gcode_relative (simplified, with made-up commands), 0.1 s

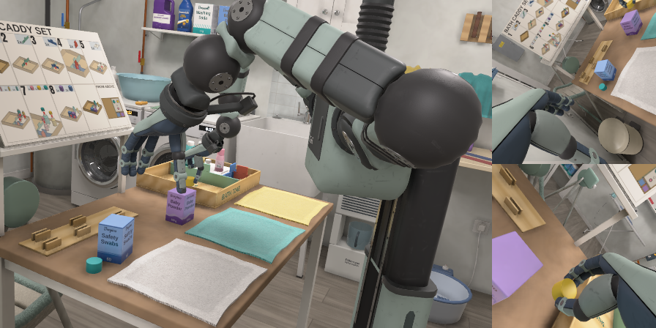R 414 -326 99, 0 0 -100, 92 -38 0, 22, tips 13 21 104, 20 56 106, 5 55 105, -8 35 47. L 409 277 285, 0 0 -100, -76 64 0, 81, tips 13 10 103, 18 -89 104, 3 -89 105, -11 -90 102. Base. Camera 309 889 480, -4 -97 -25, -99 1 12

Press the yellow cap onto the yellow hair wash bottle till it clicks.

T1 G91 G1 X-0.4 Y-0.6 Z11.3 A0.0 B0.0 C-0.5 S7.1
